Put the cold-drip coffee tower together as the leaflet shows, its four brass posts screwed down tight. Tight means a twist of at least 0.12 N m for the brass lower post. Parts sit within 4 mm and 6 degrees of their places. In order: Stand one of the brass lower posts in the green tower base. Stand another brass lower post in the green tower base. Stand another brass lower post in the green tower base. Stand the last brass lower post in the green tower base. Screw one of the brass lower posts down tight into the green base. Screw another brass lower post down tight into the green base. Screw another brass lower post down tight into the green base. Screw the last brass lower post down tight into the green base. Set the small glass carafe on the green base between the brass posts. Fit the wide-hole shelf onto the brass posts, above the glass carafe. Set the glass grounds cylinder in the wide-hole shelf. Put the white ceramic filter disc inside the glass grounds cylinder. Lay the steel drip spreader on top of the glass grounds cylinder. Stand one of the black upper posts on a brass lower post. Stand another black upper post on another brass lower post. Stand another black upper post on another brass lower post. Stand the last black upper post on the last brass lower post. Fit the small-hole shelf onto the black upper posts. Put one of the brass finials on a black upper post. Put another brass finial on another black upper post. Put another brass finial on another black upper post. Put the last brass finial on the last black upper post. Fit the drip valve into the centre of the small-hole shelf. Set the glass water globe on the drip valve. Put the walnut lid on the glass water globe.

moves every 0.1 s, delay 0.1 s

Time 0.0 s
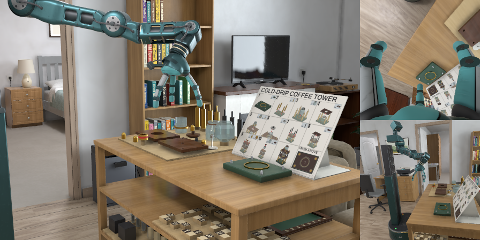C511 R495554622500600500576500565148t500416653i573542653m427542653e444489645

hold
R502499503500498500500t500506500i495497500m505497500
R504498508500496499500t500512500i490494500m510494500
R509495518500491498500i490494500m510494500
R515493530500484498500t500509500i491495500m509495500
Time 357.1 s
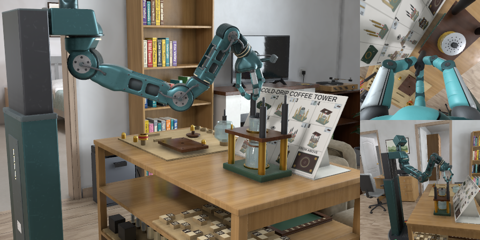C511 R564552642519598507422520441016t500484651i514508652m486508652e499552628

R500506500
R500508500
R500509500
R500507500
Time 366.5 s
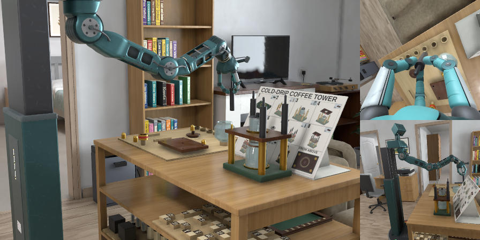C511 R556556733522594525457532416017t500485652i514508652m485509652e483531671

R509486440499509501500
R506487438498509501500
R504487435498509501500i479489487m521489487
R502489434499510502500i479489487m521489487
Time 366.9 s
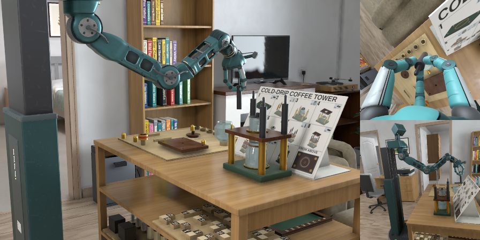C511 R560550704525595520445531422017t500485652i514508652m485509652e486538656

R499491434499510502500i479489487m521489487
R496493436499510501500i479489487m521489487
R492494436498510502500i479489487m521489487
R489494435498511502500i479489487m521489487
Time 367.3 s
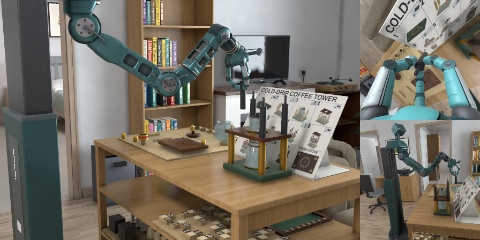C511 R560547681526595517436530430017t500485652i514508652m485509652e486542647

R486494437499511502500i479490487m521489487
R484495440499510502500i479490487m521489487
R481495441499510502500i479490487m521489487
R478495442499510502500i479490488m521489487
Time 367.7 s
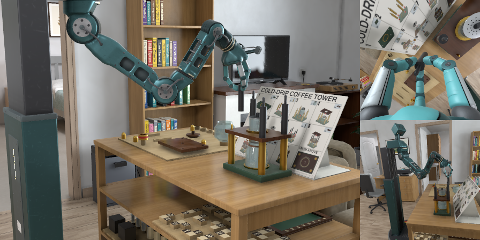C511 R553545652526596511424527441017t500485652i514508652m485509652e484547631

R478497449499510502500i479490488m522489487
R480500459499508501500i479490488m522489487
R485503472500506501500i479490488m522489487
R491504483500504501500i479490488m522489487
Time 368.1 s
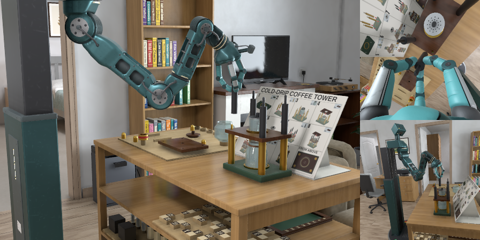C511 R544544632526596507417526451017t500485652i514508652m485509652e481551622

R496503492i479490488m522489487
Ri479490488m522489487
Ri479490488m522489487
Ri479490488m522489487
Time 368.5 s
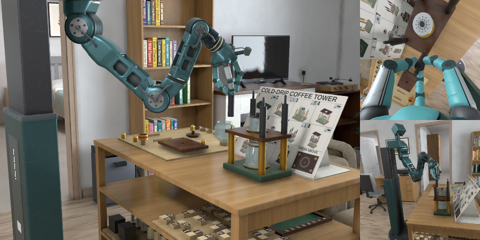C511 R543545629526596507415526453017t500485652i514508652m485509652e480551621

Ri479490488m522489487
Ri479490488m522489487
Ri479490488m522489487
Ri479490488m522489487
Ri479490488m522489487
Rt500514493i479490488m522489487
Ri479490488m522489487
R500501500i479490488m522489487
R501502501i479490488m522489487
R501505501500500499500i479490488m522489487
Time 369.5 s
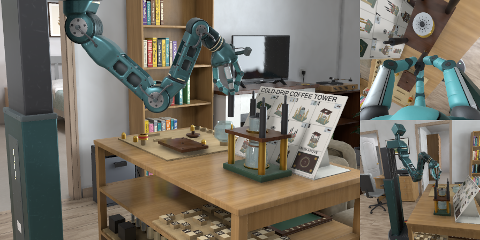C511 R543546629526596507415526453017t500485652i514508652m485509652e480551621

R501507501i479490488m522489487
R501508501499500499500i479490488m522489487
R501508500i479490488m522490487
R500507500i479490488m522490487
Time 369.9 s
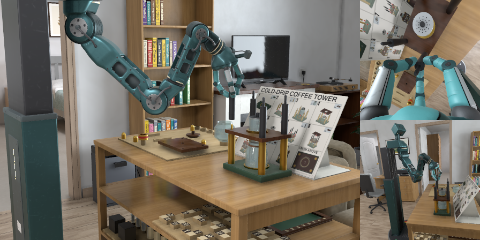C511 R543548629527596506416526453017t500485652i514508652m485509652e478553622

R500506500i479490488m522490487
R500505500i479490488m522490487
R500506500i479490488m522490487
R500506500i478490488m522490487
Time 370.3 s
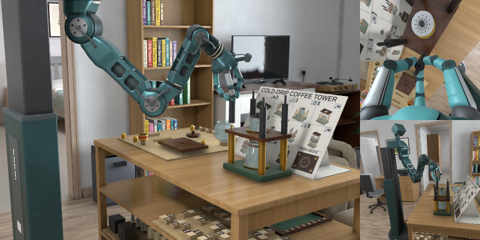C511 R543551629527596506416526453017t500485652i514508652m485509652e477555622

R500506500i478491488m522490487
R500505500i478491488m522490487
R499505500i478491487m522490486
R499507500i478491487m522490486
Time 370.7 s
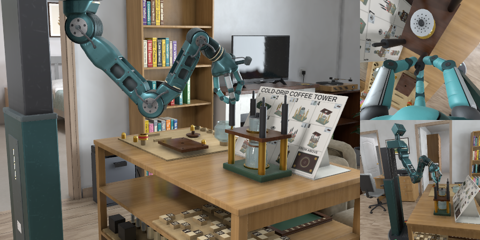C511 R544554629527596506416526453017t500485652i514508652m485509652e475556622

R500509500i478491488m522490487
R500508500i478491488m522490487
R500505500i478491488m522490487
Ri478491487m522490487
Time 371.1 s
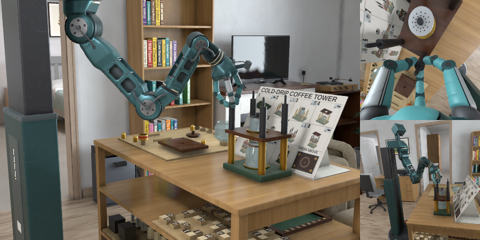C511 R543557629527596506416526453016t500485652i514508652m485509651e473558623

Ri478491487m522490487
Ri478491487m522490487
Ri478491488m522490487
Ri478491488m522490487
Ri478491488m522490487
Rt500512494i481492490m519491489
Rt500505498i492497496m508496496
Rt500499500i501500500m499500500
Rt500499500
Rt500498500i501501500m499501500
Rt500498500i502501500m498501500
Rt500495500i504502500m496502500
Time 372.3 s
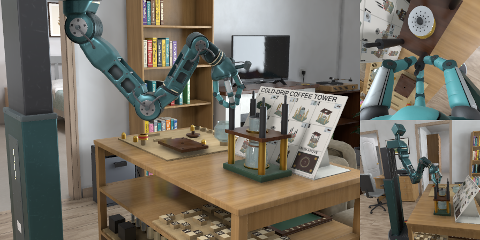C511 R543557629527596506416526453021t500482652i516509652m483510652e473558623

Rt500494500i506503500m494504500
Rm496502500
Rt500497500
hold
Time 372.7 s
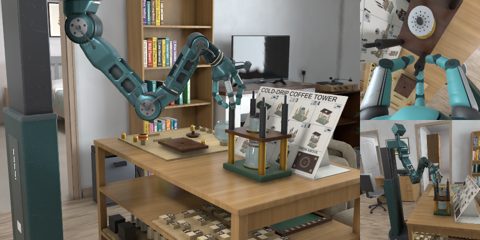C511 R543557629527596506416526453032t500476652i521512652m478512652e473558623

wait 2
R500494500
R500487500
R500473500
R500461501
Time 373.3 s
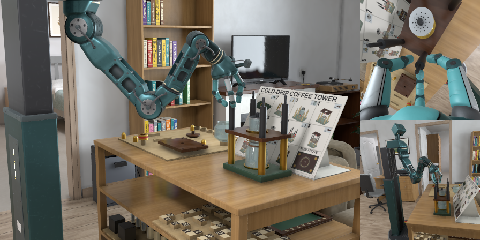C511 R543554629527596506416526453034t500475652i522513652m478513652e476555622

R499456505500499500500
R498459511500498501500t500497500i502501500m498501500
R494474524500495503500t500492500i506504500m493504500
R490492537499492504500t500486500i511506500m488507500
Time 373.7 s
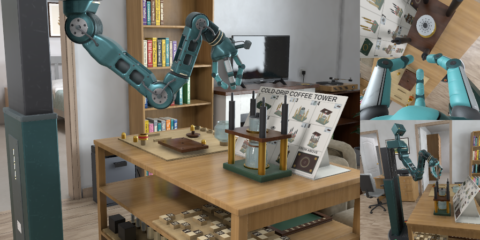C511 R543538631526596506416526452035t500475652i522513652m478513652e484547622

R484512549499489505500t500483500i515508500m485509500
R480526556498487506500t500482500i516509500m484509500
R476539557498487506500t500482500i517510500m484509500
R474547554498487506500t500482500i517510500m483510500
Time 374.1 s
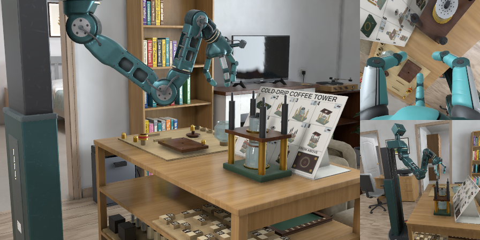C511 R536543653517598507424518438074t500454652i538522653m461522652e481550637

R473552548498488505500t500482500i517510500m483510500
R473552543497489505500t500482500i517510500m483510500
R473551539497489504500t500483500i516509499m484509500
R472551538498489504500t500482500i516509499m484509500
